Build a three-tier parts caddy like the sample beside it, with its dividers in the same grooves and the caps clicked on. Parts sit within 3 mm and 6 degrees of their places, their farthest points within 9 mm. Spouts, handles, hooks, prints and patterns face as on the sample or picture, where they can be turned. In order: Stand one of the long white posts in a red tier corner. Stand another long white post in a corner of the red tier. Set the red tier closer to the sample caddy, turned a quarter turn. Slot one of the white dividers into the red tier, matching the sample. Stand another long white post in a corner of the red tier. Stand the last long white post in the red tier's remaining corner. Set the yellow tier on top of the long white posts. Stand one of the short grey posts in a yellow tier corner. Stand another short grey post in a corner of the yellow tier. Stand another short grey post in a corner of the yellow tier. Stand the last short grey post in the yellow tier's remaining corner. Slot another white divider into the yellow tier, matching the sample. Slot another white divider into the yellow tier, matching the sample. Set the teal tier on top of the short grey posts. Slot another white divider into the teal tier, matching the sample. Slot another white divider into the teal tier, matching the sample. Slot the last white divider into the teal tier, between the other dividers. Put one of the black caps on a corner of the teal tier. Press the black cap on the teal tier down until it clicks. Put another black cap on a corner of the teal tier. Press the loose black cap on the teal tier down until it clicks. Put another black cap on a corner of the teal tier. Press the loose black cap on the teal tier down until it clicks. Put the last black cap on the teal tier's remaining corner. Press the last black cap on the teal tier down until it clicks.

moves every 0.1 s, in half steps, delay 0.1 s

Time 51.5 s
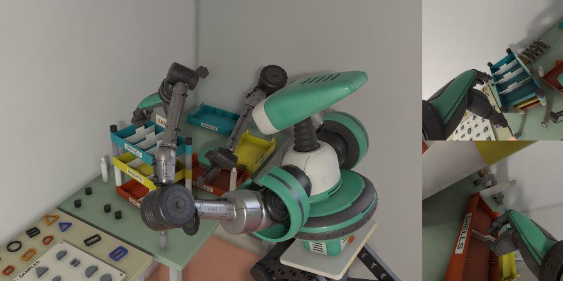C532 R511732571523587544429483569017t513531624i523563626m506562625r490541561l478540554e561659596 L472664519501600500579499439096t515512623i521394624m504394625r487393622l472396602e486663434

R500394500r500499505e540430487
R500386500r500499503l500501503e546430488
R502384499r500500502l500500502e544444492
R500388500r500500501e539458495
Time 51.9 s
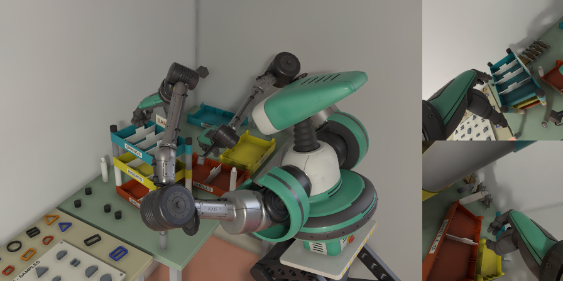C532 R511713571523587545429483569016t514531624i523562626m506563625r490540565l479539558e568648595 L472664519501600500579499439096t515512623i521394624m504394625r487393622l472396602e486663435

R501396502
R500418500
R500444500
R500472500
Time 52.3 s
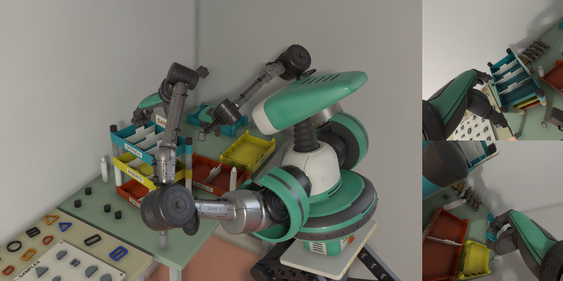C532 R511694571523587544429483569016t515531624i523562626m506563625r490540566l479539559e575641594 L472664519501600500579499439096t515512623i521394624m504394625r487393622l472396602e486663435

hold
hold
hold
R502494499501500502500 L502494499
R503480498e491506512 L505480496501500502500e490498510
